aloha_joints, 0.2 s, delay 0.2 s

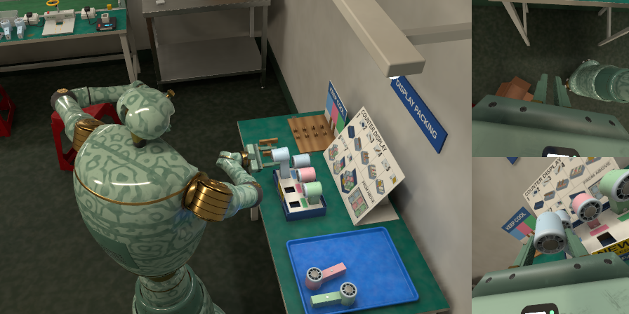R joints 49 2 -78 57 5 -115 -9, 596 -139 167, 76 -63 -16, -62 -65 -43, 56. L joints 66 71 -77 105 -108 67 -49, 454 316 213, 22 -37 -90, -87 -50 0, 14. Torso joints 421. Base. Camera -567 -765 1489, 57 41 -71, 56 -83 -2
[1.145, 1.242, -1.337, 1.838, -1.883, 1.167, -0.852, 0.13, 0.859, 0.033, -1.368, 0.997, 0.094, -1.999, -0.161, 0.51, 0.421, 0.000, 0.000, 0.000]

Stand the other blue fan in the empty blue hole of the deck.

[1.144, 1.242, -1.337, 1.839, -1.883, 1.167, -0.852, 0.12, 0.859, 0.031, -1.369, 0.986, 0.093, -1.986, -0.156, 0.42, 0.421, 0.000, 0.000, 0.000]
